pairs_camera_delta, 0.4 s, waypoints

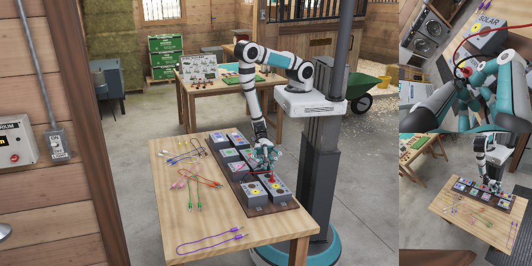R 336 164 1479, 5 83 -55, 13 54 83, 26, tips 0 28 100, 26 -9 109, 9 11 146, -17 12 148, -26 -9 108. Base. Camera 891, -5 -91 -42

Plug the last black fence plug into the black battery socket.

position x=+0 y=+6 z=+3 rotation rx=+0.0 ry=+0.0 rz=+0.1 grip=-15 thumb thumb_x=+0 thumb_y=+0 thumb_z=+0 index index_x=+0 index_y=+0 index_z=+0 middle middle_x=-10 middle_y=-2 middle_z=-4 ring ring_x=+10 ring_y=-1 ring_z=-2 little little_x=+1 little_y=+0 little_z=+0 | base forward=+0 left=+0 turn_left=+0.0
